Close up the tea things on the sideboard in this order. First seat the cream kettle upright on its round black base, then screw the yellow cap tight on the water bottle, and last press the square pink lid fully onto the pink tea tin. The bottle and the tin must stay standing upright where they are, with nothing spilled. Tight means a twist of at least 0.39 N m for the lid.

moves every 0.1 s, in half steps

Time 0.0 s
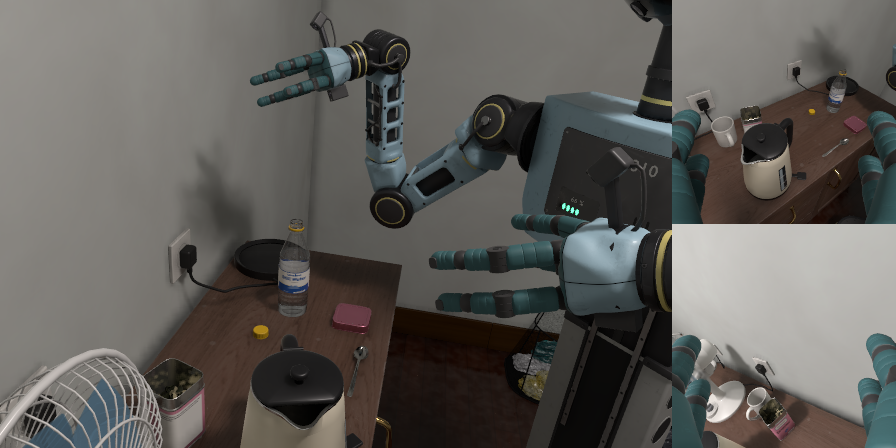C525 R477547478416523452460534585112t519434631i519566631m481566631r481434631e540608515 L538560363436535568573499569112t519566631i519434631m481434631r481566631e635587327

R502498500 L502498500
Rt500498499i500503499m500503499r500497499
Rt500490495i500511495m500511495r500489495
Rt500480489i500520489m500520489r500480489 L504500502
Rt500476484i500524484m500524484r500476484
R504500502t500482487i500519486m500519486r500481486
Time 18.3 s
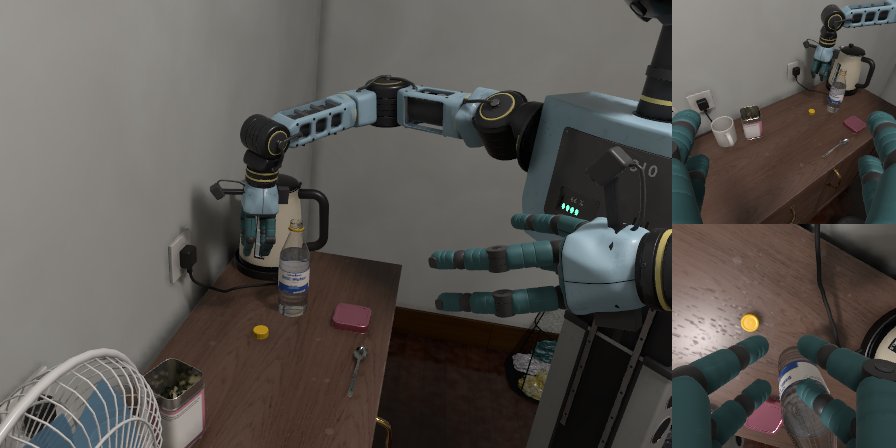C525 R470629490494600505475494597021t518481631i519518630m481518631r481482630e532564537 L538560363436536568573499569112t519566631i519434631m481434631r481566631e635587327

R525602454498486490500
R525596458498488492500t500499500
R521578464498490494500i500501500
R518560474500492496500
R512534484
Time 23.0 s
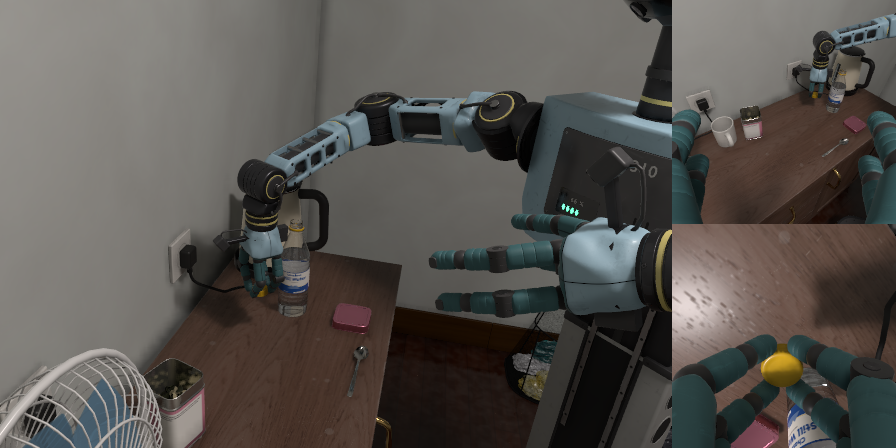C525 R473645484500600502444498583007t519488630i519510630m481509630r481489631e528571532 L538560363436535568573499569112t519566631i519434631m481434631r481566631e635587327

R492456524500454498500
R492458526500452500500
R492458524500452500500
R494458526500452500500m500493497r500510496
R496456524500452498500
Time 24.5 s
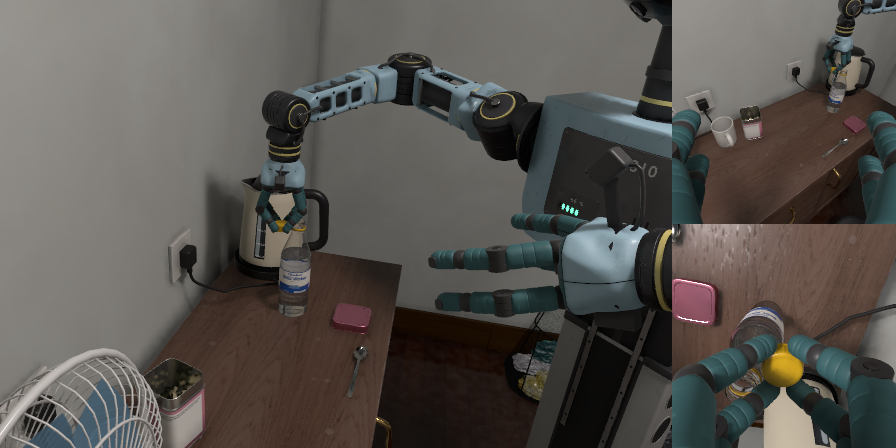C525 R482617500499600500400499496007t519488630i519510630m481509630r481489631e542552545 L538560363436535568573499569112t519566631i519434631m481434631r481566631e635587327

R548452525500456498500
R544460521500460498500
R534484515500472498500
R520506510500482498500
R510514504
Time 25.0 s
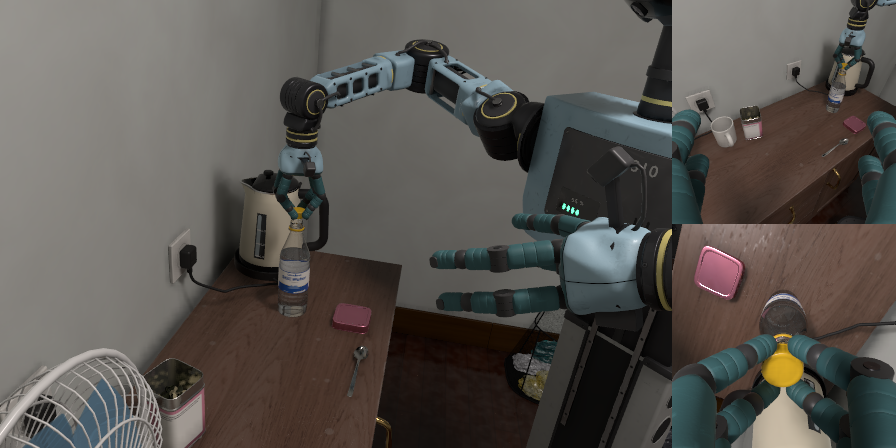C525 R489613503500600500404500474007t519488630i519510630m481509630r481489631e550546548 L539560363436535568573499569112t519566631i519434631m481434631r481566631e635587327

R504510502
hold
hold
hold
R502504502
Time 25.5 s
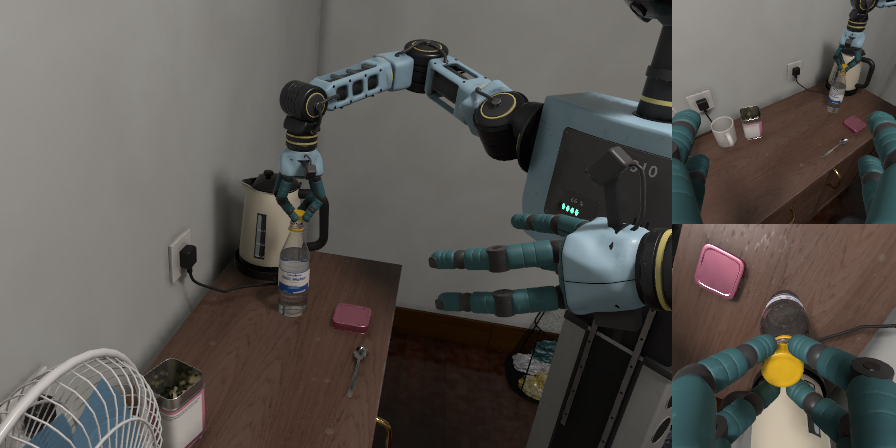C525 R489614503500600500404500473007t519488630i519510630m481509630r481489631e550545548 L538560363436535568573499569112t519566631i519434631m481434631r481566631e635587327

R498512504
R498516504t499504498i501492497m501494497r501509496
R500516504
R502514502
R504514500
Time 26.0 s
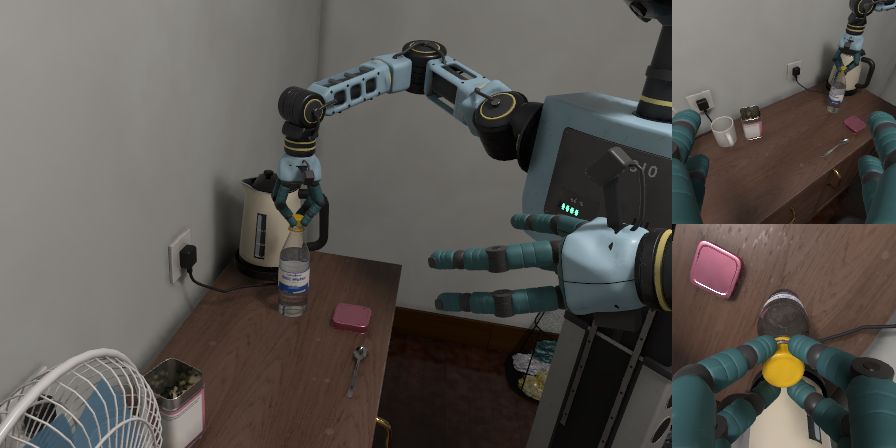C525 R488617504500600500404500473007t519488630i519511630m481510630r481490630e549546548 L538560363436535568573499569112t519566631i519434631m481434631r481566631e635587327

hold
hold
hold
hold
R502502500500512500500t500509497i501485493m501486494r501515493
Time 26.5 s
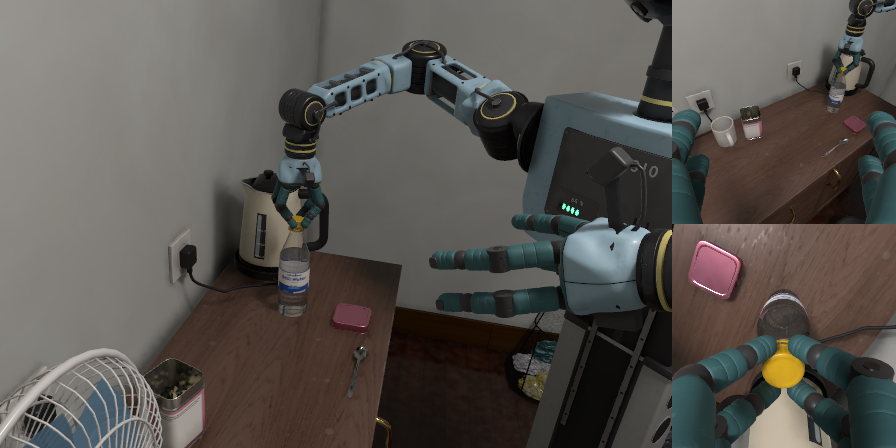C525 R489618504500600500404500473006t519488630i519510630m481510630r481490630e549546548 L538560363436535568573499569112t519566631i519434631m481434631r481566631e635587327

R502502500500524500500t500515493i501476487m501477488r501523487
R502504500498536500500t500516493i501475486m501475487r501525486
R502506500498544500500t499515493i501475486m501477487r501524486
R504506500500548500500i500476486m500478487
R504508500500554500500
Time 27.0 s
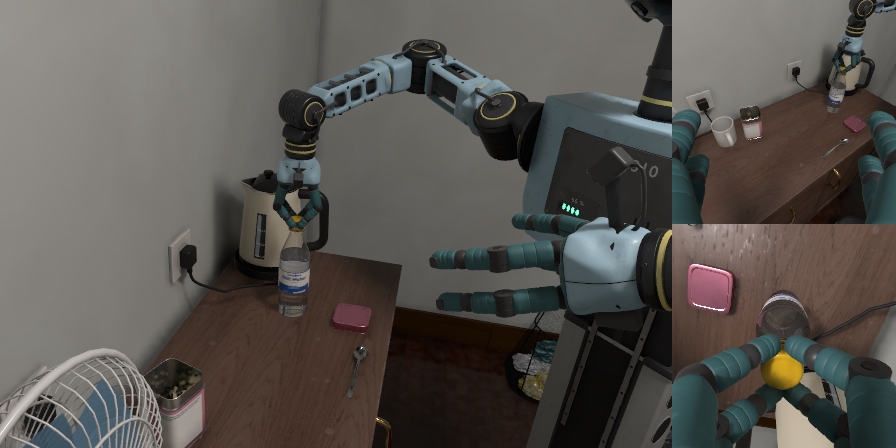C525 R489618504500600500400500500002t520491629i519508630m481506629r481493629e549546548 L539560363436535568573499569112t519566631i519434631m481434631r481566631e635587327

R502508500500568500500e496508500
R502508500500588500500
R502508500500610500500
R502506500500628500500
R502506500500638500500
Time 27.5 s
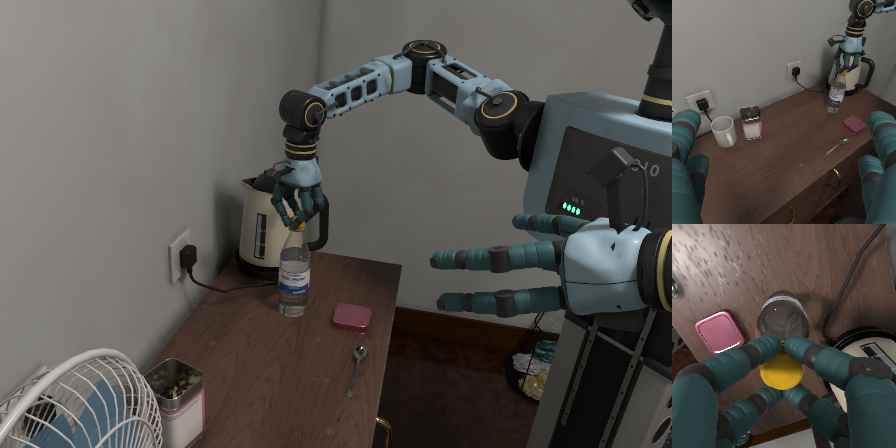C525 R489618504500600500423500564001t520491629i519508629m481506629r481493629e549546548 L539560363436535568573499569112t519566631i519434631m481434631r481566631e635587327

R502506500500642500500
R502506500500644500500
R502506500498646500500e500502500
R502506500498646500500
R500506500500646500500
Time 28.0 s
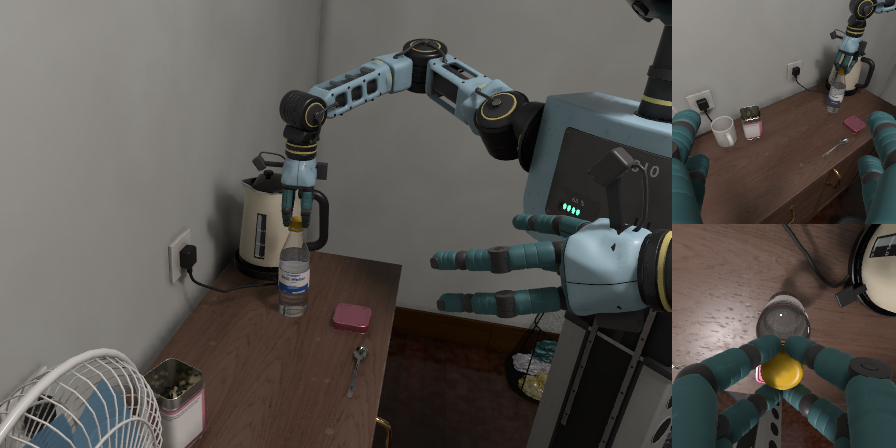C525 R489618504499600500515501599002t520491629i519508629m481506629r481493629e549545548 L539560363436535568573499569112t519566631i519434631m481434631r481566631e635587327

R500506502500646500500
R500506502500646500500
R502506502500646500500
R502506500500646500500
R502504500500644500500e494506498
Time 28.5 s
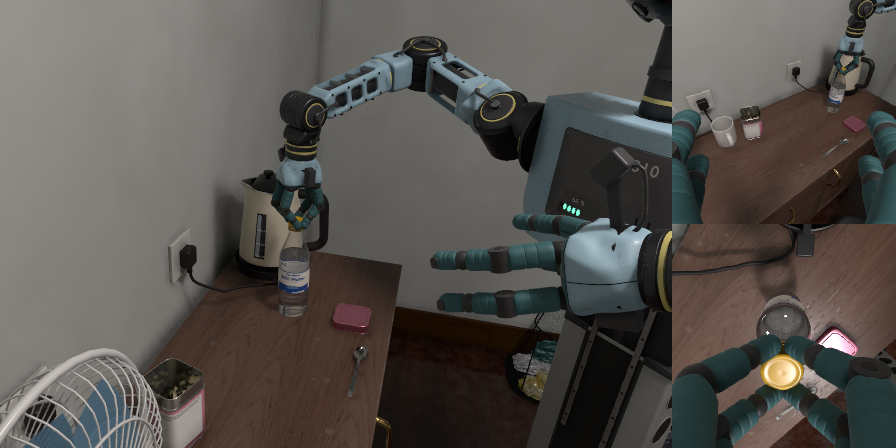C525 R489618504499600500592501539002t520491629i519508629m481506629r481493629e549544548 L539560362436535568573499569112t519566631i519434631m481434631r481566631e635587327

R500504502500642500500
R500504502500628500500
R500504502500608500500
R502504502500584500500
R502504502500560500500
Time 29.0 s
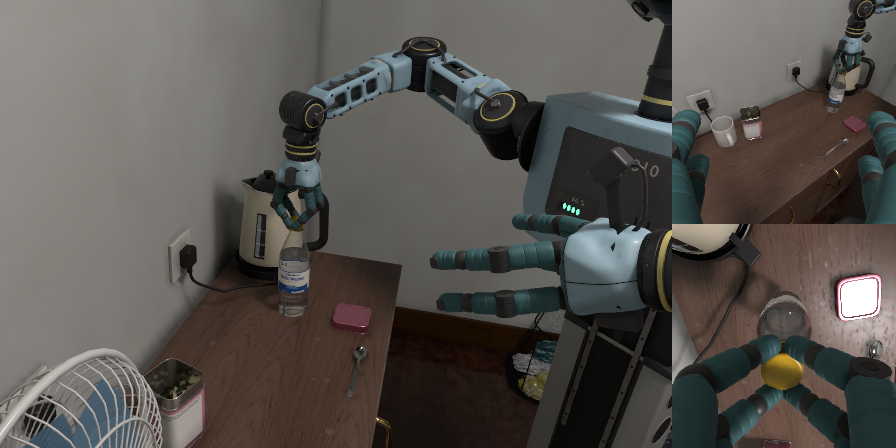C525 R489618504500600501592501461002t520491629i519508629m481506629r481493629e549545547 L539560363436535568573499569112t519566631i519434631m481434631r481566631e635587327

R502504502498538500500
hold
hold
R500504502500502500500
hold
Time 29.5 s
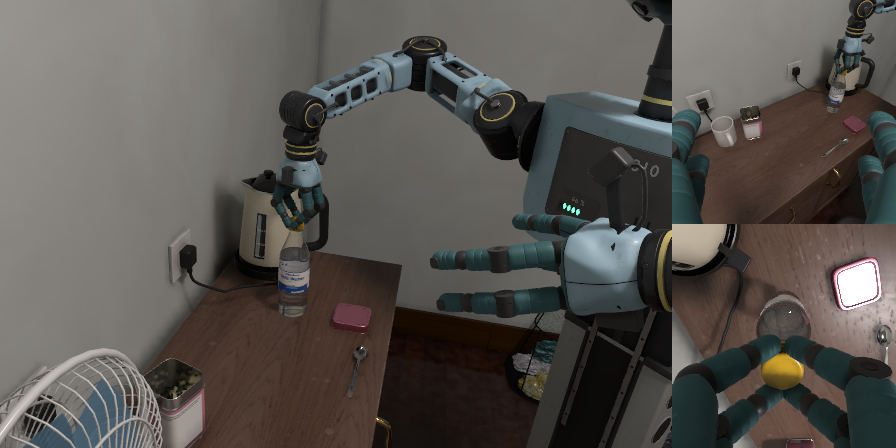C525 R489619504500600500587500451002t520491629i519508629m481506629r481493629e549544547 L539560363436535568573499569112t519566631i519434631m481434631r481566631e635587327

hold
R500508502500506500500t499516491i500473482m500475483r500526483
R500512502500512500500t499517491i500472482m500474483r500527483
R498514502500522500500m500474483
R496518502500528500500
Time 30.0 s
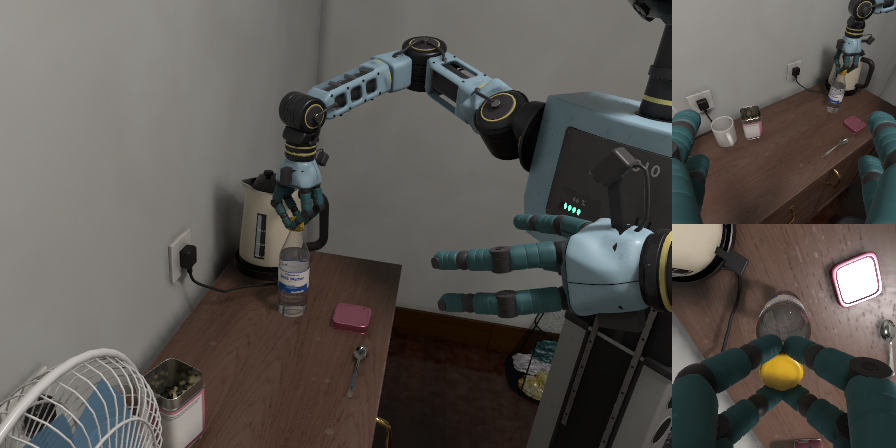C525 R489619504500600500583500444000t520491628i519508629m481504628r481494628e549544547 L539560362436535568573499569112t519566631i519434631m481434631r481566631e635587327

R496520504500536500500
R496522504500544500500
R496522504500552500500
R496522504500558498500
R498520506498562498500
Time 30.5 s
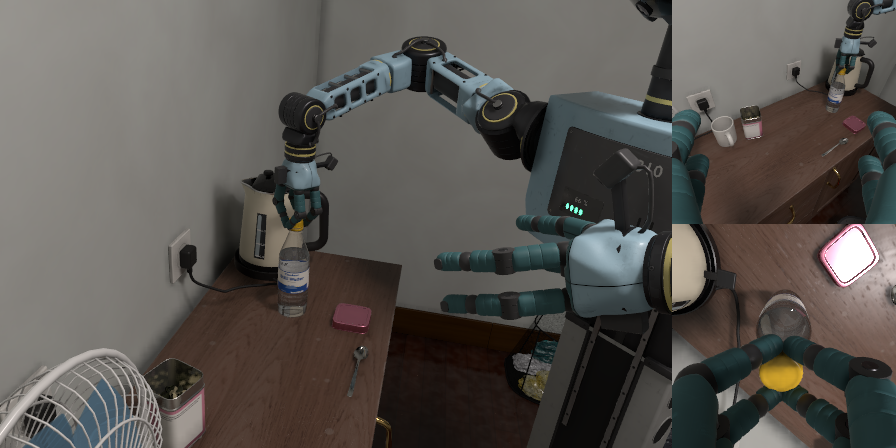C525 R488619503500600501560501420000t520492628i519507629m481503628r481494628e548545547 L539560362436535568573499569112t519566631i519434631m481434631r481566631e635587327

R498520506498562498500
R498520506500560500500
R498520506500556500500
R498520506500550500500
R500520506500542498500
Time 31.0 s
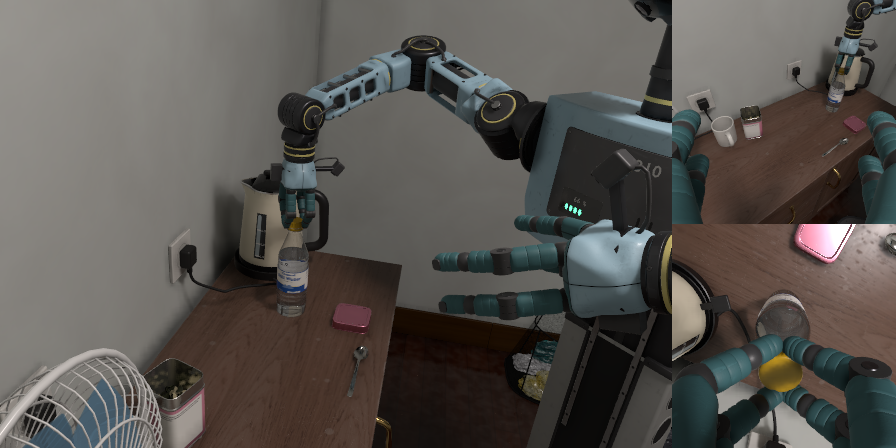C525 R488619503499600500525501403000t520492628i519507628m481503628r481495628e548544547 L539560362436535568573499569112t519566631i519434631m481434631r481566631e635587327

R500518506500528498500e496510500
hold
hold
hold
hold
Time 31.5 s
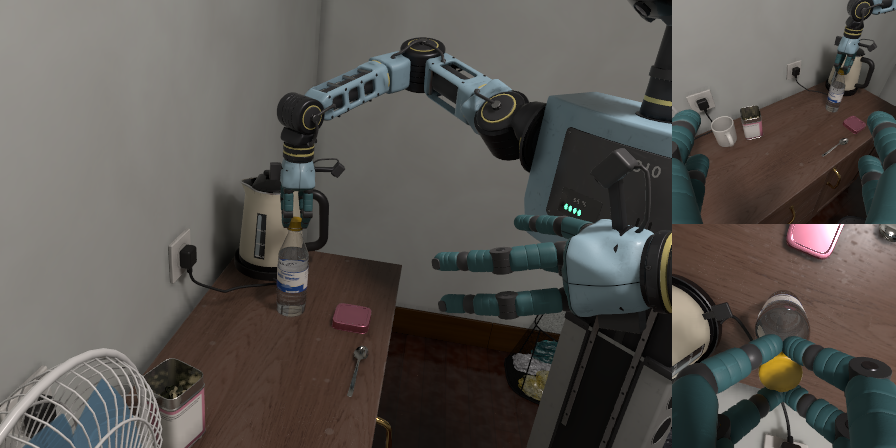C525 R488619504500600501516501401000t520492628i519506628m481503628r481495628e548545547 L539560362436535568573499569112t519566631i519434631m481434631r481566631e635587327

R502524504
R502528504
R502534506500506500500
R502538506500510500500
R500540506500514498500
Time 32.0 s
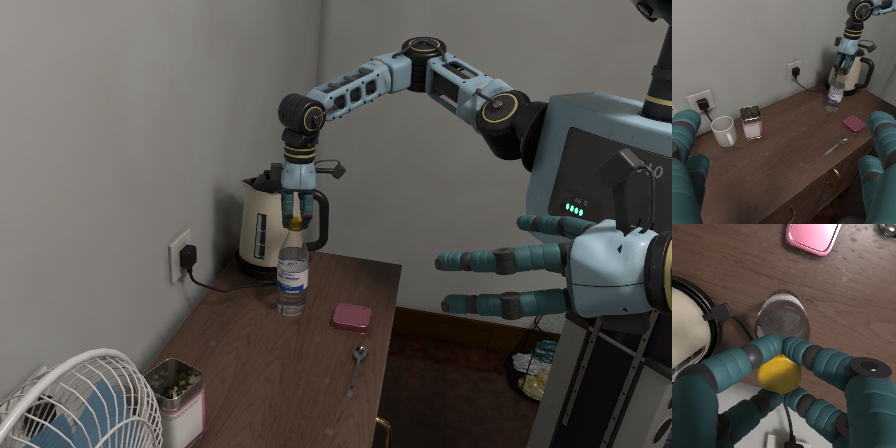C525 R488620504499600501514501401000t520492628i519505627m481503627r481495627e548545547 L540560362436535568573499569112t519566631i519434631m481434631r481566631e635587327

R500542506498518498500
R500540508498526498500m500477485r500524485
R502540508500532498500i500476485m500478485
R500538508500534498500i500477486
R500538506500536498500
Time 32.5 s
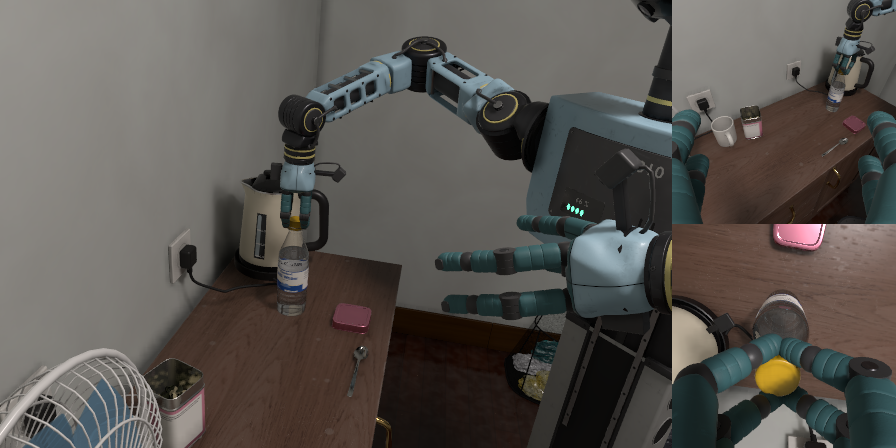C525 R488620504499600501495500400000t521493627i519503625m481502626r481496627e547545547 L540560362436535568573499569112t519566631i519434631m481434631r481566631e635587327

R500536506498534498500
R502534506500530498500
R502534506500522496500
Rt498511494i500480489
hold
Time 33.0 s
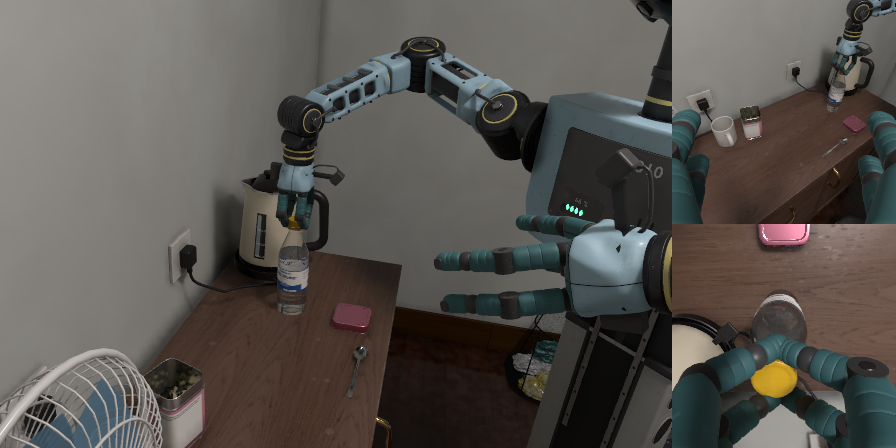C525 R488621504499600501479501402000t521496626i519501624m481501626r481495627e547545547 L539560362436535568573499569112t519566631i519434631m481434631r481566631e634587327

hold
R504534506498502498500
Rm500479487
hold
hold
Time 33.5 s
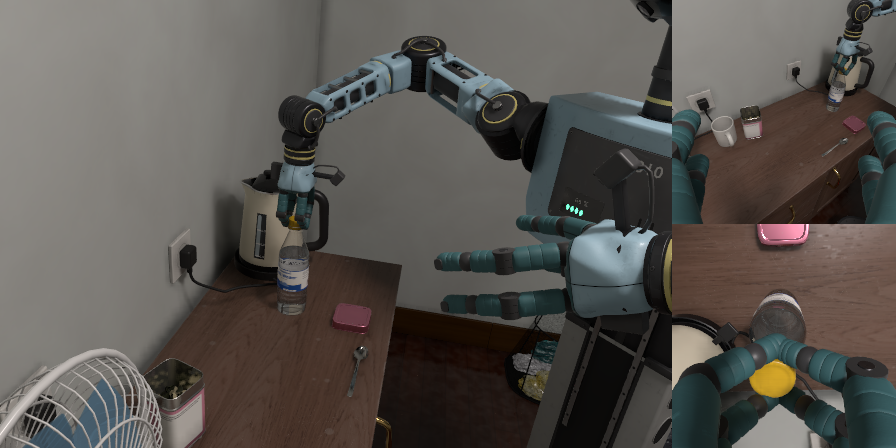C525 R488621504498600501479500402000t521495627i519500624m481501626r481494628e547545547 L539560362436535568573499569112t519566631i519434631m481434631r481566631e635587327

R502524506r500526484
R502516506t497512494
R502508506
R504502506t498512493i500482490
R504502504t498505496i500491496m500490494r500517491
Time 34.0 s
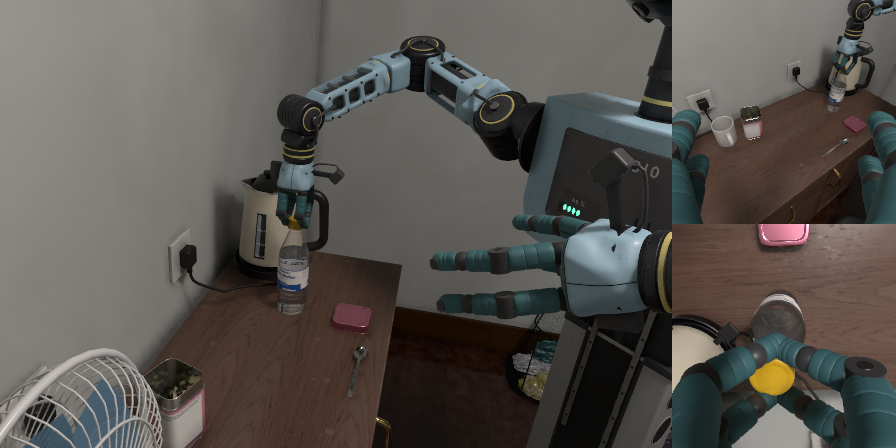C525 R488620504499600500479500402000t522495627i519501625m481500626r481492628e548544547 L539560362436535568573499569112t519566631i519434631m481434631r481566631e635587327

R504502504t498492501i500509503m500509502r500498499
Rt498481504i500523506m500523505r500484502
R504504502500500498500t498479504i500525506m500526505r500481503
Rt497480503i500523505m500521504r500480504
Rt497487502i500510502m500509502r500484503
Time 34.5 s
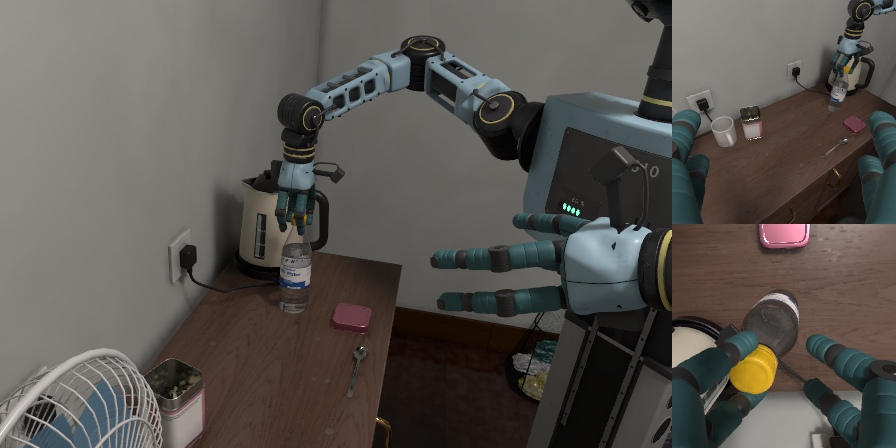C525 R488620504500600500479500402037t521472631i519525631m481524631r481477630e548544547 L539560362436535568573499569112t519566631i519434631m481434631r481566631e635587327

Rt496492501i500502500r500487502
R500504502500498500500t496490499i500506499m500507500r500482500
R500502502498484500500t496480498i500518500m500519500r500470498
R500498502498464500500t496477497i500520500m500521500r500466496
R502496502498430500500t495483497r500468495
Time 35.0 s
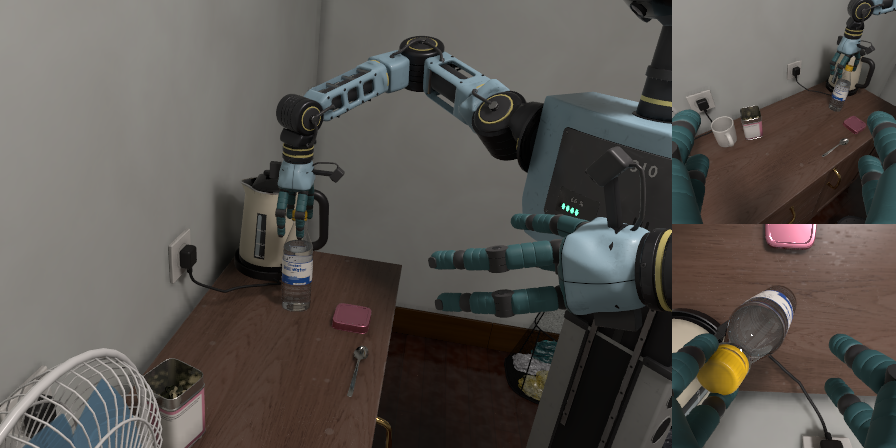C525 R488620504500600500490500400082t520443629i519542631m481542632r481453630e548544547 L538560363436535568573499569112t519566631i519434631m481434631r481566631e635587327

R504494500500396500500t495493498r500476495
R504494500500374500500t496501501i500498500m500499500r500493499e502508504
R504494500502366502500t498514504i500490500m500490500r500513502
R502496500502378502500t499523504i500480498m500481498r500526501
R502496498502398502500t499527503i500473496m500473496r500532498
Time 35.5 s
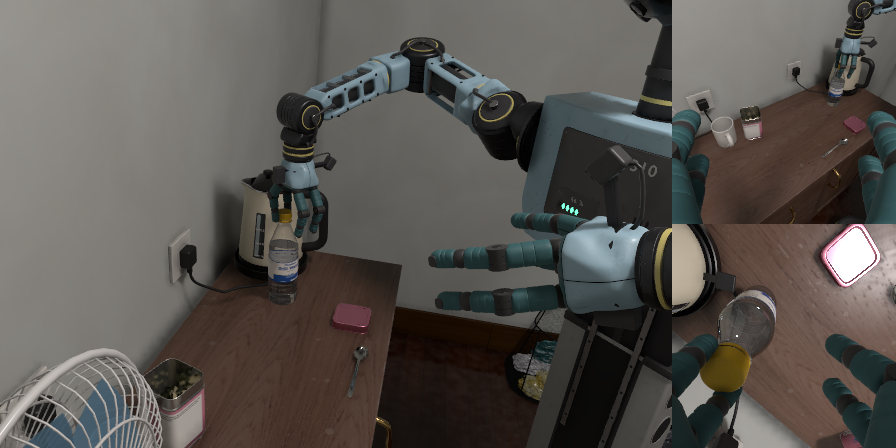C525 R488620505500600500568500427065t520451631i519533631m481534631r481464631e548545547 L538560363436535568573499569112t519566631i519434631m481434631r481566631e635587327

R504498498500432500500t499514501i500488498m500488498r500514499
R502500498500464500500t499500501i500504501m500504501r500496501
Rt499494500i500513502m500513502r500486501
Rt499494500i500513502m500513502r500486501
Rt499496500i500510501m500509501r500489501
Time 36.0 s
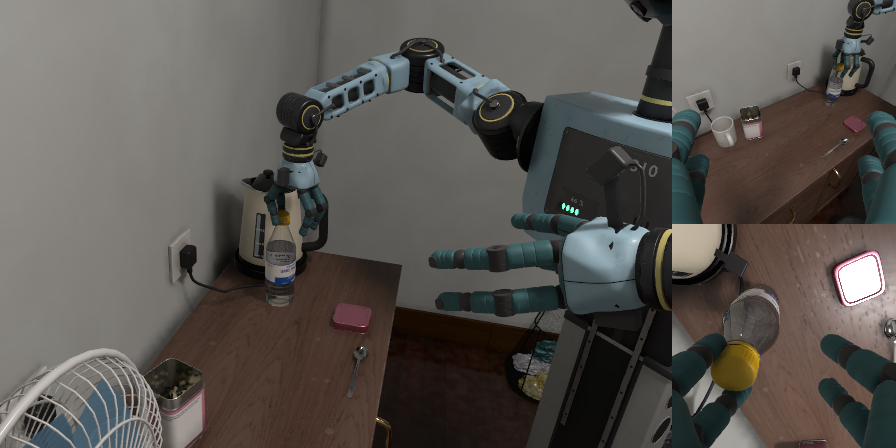C525 R488620504500600500583500444067t520451631i519535631m481536631r481466631e548545547 L538560363436535568573499569112t519566631i519434631m481434631r481566631e635587327

Rt499498500i500507500m500507500r500491500
Ri500505500r500492500
Rt499500500m500504500
Ri500503500r500493500
Rm500502500
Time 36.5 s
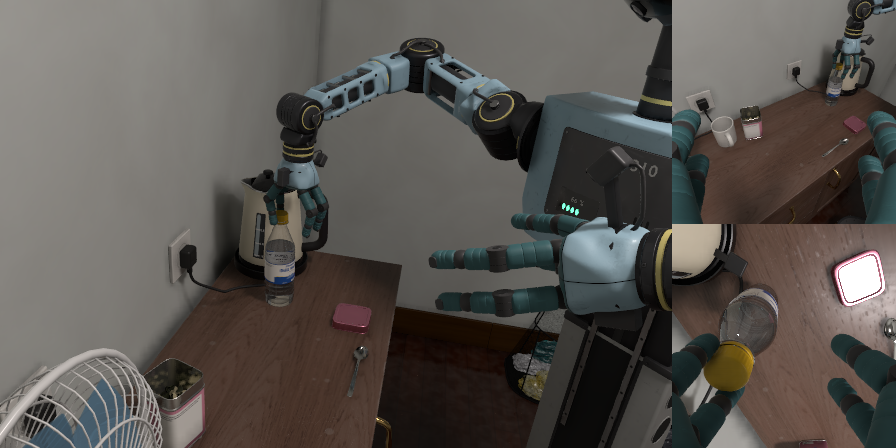C525 R488620504500600500583500444078t520447631i519541631m481542632r481461632e548545547 L538560363436535568573499569112t519566631i519434631m481434631r481566631e635587327

hold
Rm500501500
R502500500
Rt499503500i500499500m500499500r500497499
Ri500498500m500498500r500498500
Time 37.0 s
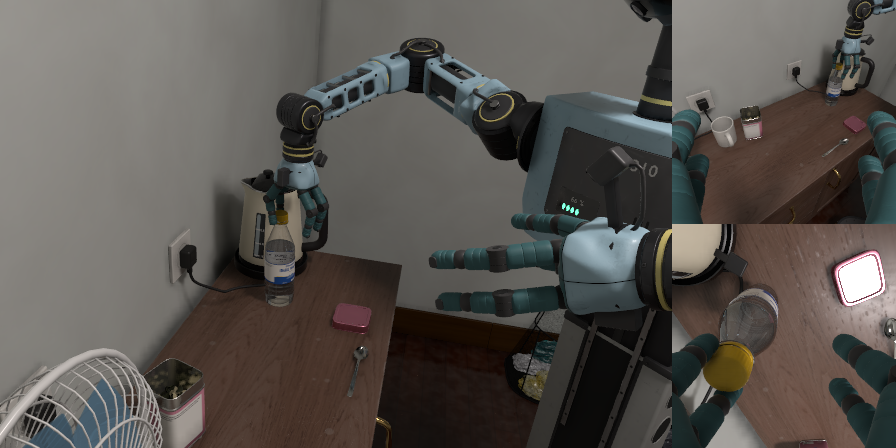C525 R488620504500600500583500444078t520448631i519542631m481542632r481460632e548545547 L538560363436535568573499569112t519566631i519434631m481434631r481566631e635587327

hold
Ri500499500m500499500r500497500
R506496498t499501501i500501500m500501500r500495500
R510490496
R516486490m500502500
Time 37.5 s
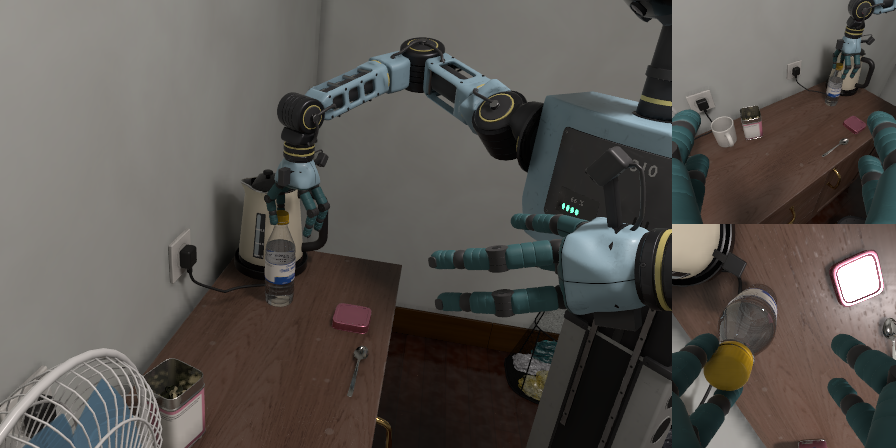C525 R488619504500600500583500444078t520447631i519541631m481542632r481460632e548545547 L538560363436535568573499569112t519566631i519434631m481434631r481566631e635587327

R524488484i500501500
R532490477t499504500i500497500m500497500r500500499
R536494475t499506500i500494500m500494500r500503499
R538494473i500493500m500493500r500504500
R536496475t499503500i500497500m500497500r500501500
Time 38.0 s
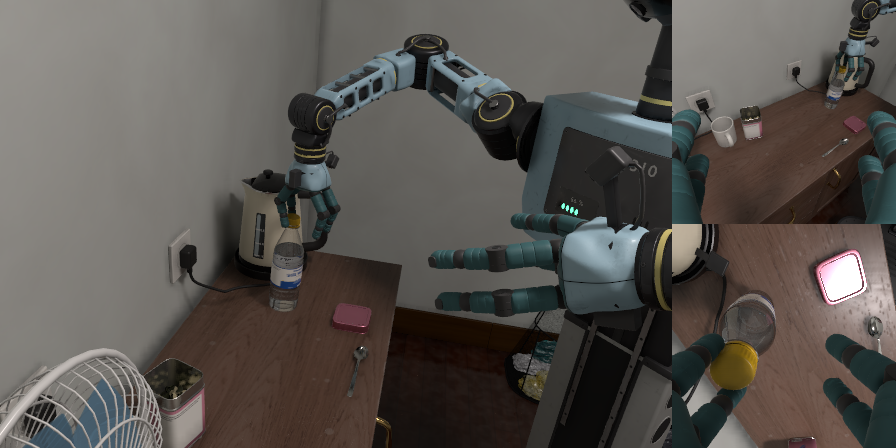C525 R494618500500600500583500444069t520451631i519536631m481537632r481464632e550543548 L538560363436535568573499569112t519566631i519434631m481434631r481566631e635587327

R530500479t499498500i500505500m500505500r500493500
R520506488t499497500i500507500m500507500r500491500
R512508494t499500500i500509500m500508500r500491500
R506510498t500503500i500507500m500506500r500494500
Ri500505500
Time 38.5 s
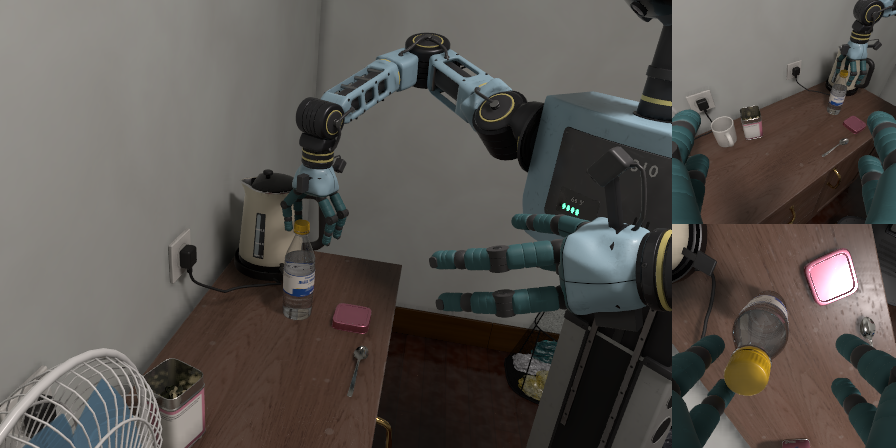C525 R497620497500600500583500444077t519451631i519545631m481545632r481454632e551542548 L538560363436535568573499569112t519566631i519434631m481434631r481566631e635587327

hold
hold
hold
hold
Rt500503500i500497500m500498500r500502500
